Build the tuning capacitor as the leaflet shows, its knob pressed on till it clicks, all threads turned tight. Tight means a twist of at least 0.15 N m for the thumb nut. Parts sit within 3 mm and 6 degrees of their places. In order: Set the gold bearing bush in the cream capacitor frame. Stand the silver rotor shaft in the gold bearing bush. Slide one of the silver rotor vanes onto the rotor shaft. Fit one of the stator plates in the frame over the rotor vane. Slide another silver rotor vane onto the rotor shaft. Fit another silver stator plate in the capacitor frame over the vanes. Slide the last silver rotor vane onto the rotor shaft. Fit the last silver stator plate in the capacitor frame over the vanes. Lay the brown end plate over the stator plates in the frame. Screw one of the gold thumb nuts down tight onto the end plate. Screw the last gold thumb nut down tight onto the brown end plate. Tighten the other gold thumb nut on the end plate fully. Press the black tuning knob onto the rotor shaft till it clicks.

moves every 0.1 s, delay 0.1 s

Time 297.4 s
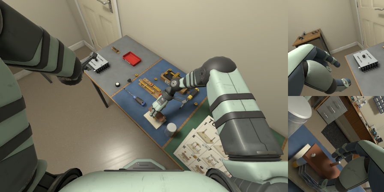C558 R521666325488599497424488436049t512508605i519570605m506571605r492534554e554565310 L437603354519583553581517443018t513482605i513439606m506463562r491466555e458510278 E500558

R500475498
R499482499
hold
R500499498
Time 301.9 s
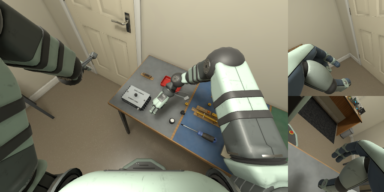C558 R521659325488599496424488436049t512508605i519570605m505570605r492534556e555559310 L437603354519583553581517443018t513482605i513439606m506463562r491466555e458510278 E500558

R530494497492516494500m500495500
R532494497491517494500t500504500i500495500m500495500
R531494497491518495500t500504500i500495500m500495500
R531494497492518496500t500504500i500495500m500496500
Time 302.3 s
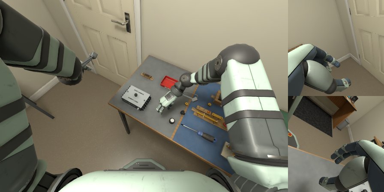C558 R532657324494599488412489454040t513513605i519565605m505565605r492534556e562556309 L437603354519583553581517443018t513482605i513439606m506463562r491466555e458510278 E500558

R531495497492517497500t500504500
R532495496492517497500t500504499m500498499
R532495497492518498500t500501500m500499500
R533494497492519498500t500501500
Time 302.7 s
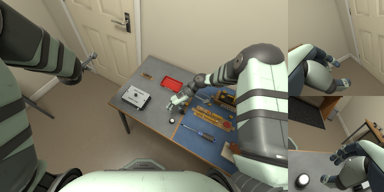C558 R547654323495597476402490483030t513518604i519560605m505561605r492534556e576554306 L437603354519583553581517443018t513482605i513439606m506463562r491466555e458510278 E500558

R533495496493518499500
R533495496494518499500
R533496496494518500500
R533495496494519500500
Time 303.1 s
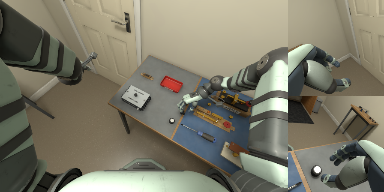C558 R560653322489594469401491510030t513518605i519560605m505561605r492534556e588554301 L437603354519583553581518443018t513482605i513439606m506463562r491466555e457510278 E500558

R533495496494519501500
R533495496495519501500
R534496496496519501500
R534496496496519501500
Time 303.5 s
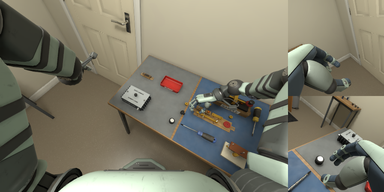C558 R574651321478591466408492537030t513518605i519560605m505561605r492534556e601554293 L437603355519583553581518443018t513482605i513439606m506463562r491466555e457510278 E500558

R534497495496519501500
R533497495497520501500
R534497495498520501500
R534498495498519501500
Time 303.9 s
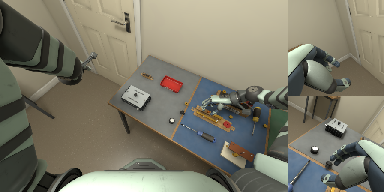C558 R588650320467589469422493562030t513518605i519560605m505561605r492534556e611555283 L437603355519583553581518443018t513482605i513439606m506463562r491466555e457510278 E500558

R534499495499519500500
R533499495499520500500
R533499495499520500500
R531499495499518500500
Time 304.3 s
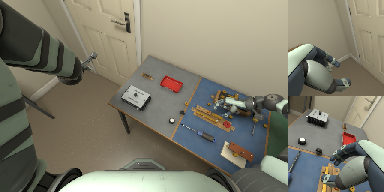C558 R602650318459588477443494582030t513518605i519560605m505561605r492534556e618556273 L437603355519583553581518443018t513482605i513439606m506463562r491466555e457510279 E500558

R520499496500512499500
hold
hold
hold
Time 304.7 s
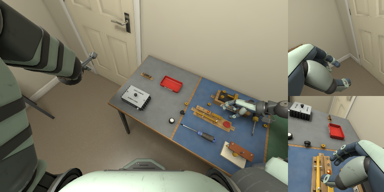C558 R609650318456588483455495589030t513518605i519560605m505561605r492534556e620557270 L437603355519583553581518443018t513482605i513439606m506463562r491466555e457510279 E500558

hold
hold
R498499499
hold
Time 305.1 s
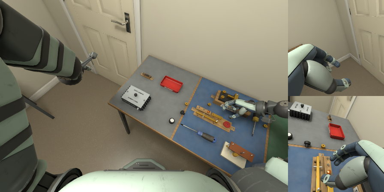C558 R609650318457588483455495589030t513518605i519560605m505561605r492534556e620556270 L437603355519583553581518443018t513482605i513439606m506463562r491466555e457510279 E500558

hold
hold
R512499497500508500500
R526500495500516499500
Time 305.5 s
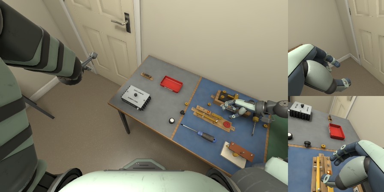C558 R609650318457588483455495589030t513518605i519560605m505561605r492534556e620556270 L437603355519583553581518443018t513482605i513439606m506463562r491466555e457510279 E500558

R534501493500520498500
R534501493500520498500
R532501494500520497500
R531501495500520497500
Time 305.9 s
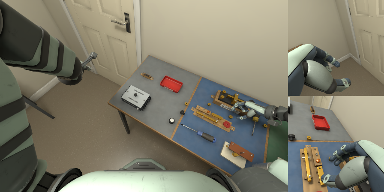C558 R623651316455589496482496598030t513518605i519560605m505561605r492534556e623557262 L437603355519583553581518443018t513482605i513439606m506463562r491466555e457510279 E500558

R531502496500519496500
R531503495500519496500
R531503495499519495500
R531503495499520495500
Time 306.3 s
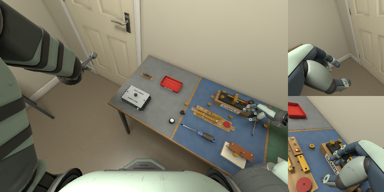C558 R637652315461592507509496600030t513518605i519560605m505561605r492534556e625556258 L437603355519583553581518443018t513482605i513439606m506463562r491466555e457510279 E500558

R530502496498519495500
R529503495498519495500
R529503496497519494500
R529504496497519494500
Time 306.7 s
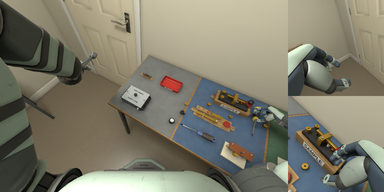C558 R650654314470594514536498593030t513518605i519560605m505561605r492534556e625555258 L437603355519583553581518443018t513482605i513439606m506463562r491466555e457510279 E500558

R529505496496518493500
R528506496496518493500e500502501
R528506497495518494500
R527507496495519494500
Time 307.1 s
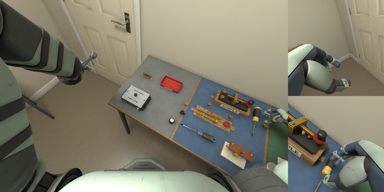C558 R663657313483597514559499581030t513518605i519560605m505561605r492534556e624556258 L437603355519583553581518443018t513482605i513439606m506463562r491466555e457510279 E500558

R527508497494518494500
R525510498493518494500
R524513497493518494500
R521515498493517494500
